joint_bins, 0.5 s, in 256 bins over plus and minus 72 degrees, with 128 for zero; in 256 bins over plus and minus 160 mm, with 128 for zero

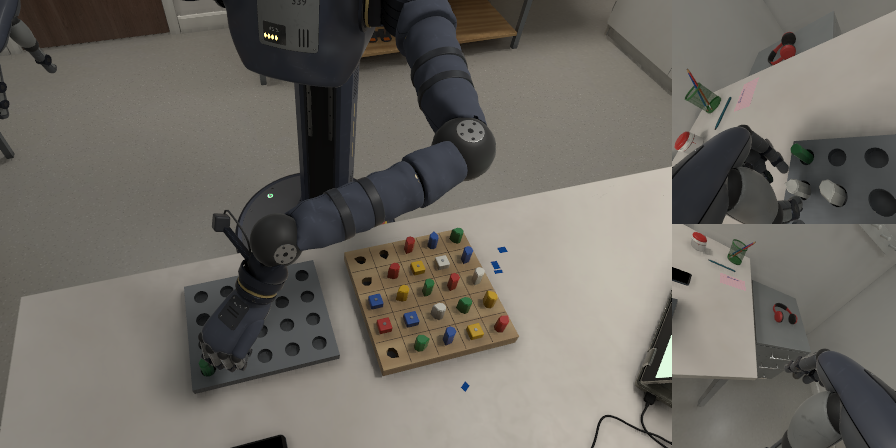R joints 89 67 -54 120 78 -98 47, 475 -294 1062, 0 0 -100, 100 0 0, 96, tips 15 -12 123, 21 106 124, 4 106 125, -13 107 122, -28 104 102. L joints 78 29 -86 76 63 -52 29, 676 102 800, 0 0 -100, -91 41 0, 16, tips 15 -25 124, 15 -70 125, 7 -43 74, -10 -40 66, -21 -39 59. Torso joints 584. Camera 944 346 1526, -60 -18 -78, -30 96 1

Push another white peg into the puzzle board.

128 128 128 128 128 128 128 255 128 128 128 128 128 128 128 128 128 128 128 128 128 128 128 126 127 128 127 127 129 128 12 128 123 128 129 133 128 128 128 128 128 128 128 128 128 128 128
